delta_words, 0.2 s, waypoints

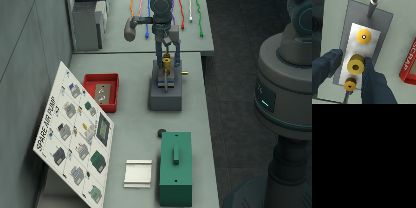R -2 1014 1584, 0 100 0, -100 0 5, 44. Camera 1146, -1 60 80, 100 2 0

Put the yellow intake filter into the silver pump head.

R left 3 up 25 near 1 tipaway 0
